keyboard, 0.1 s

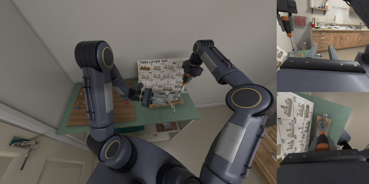R 320 468 475, 0 100 0, 42 0 -91, 29. L 146 485 318, 98 5 -21, -21 0 -98, 36. Base. Head 25 52. Camera 1584, 0 79 62, 100 0 0

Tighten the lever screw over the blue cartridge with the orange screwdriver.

R> r3 x28
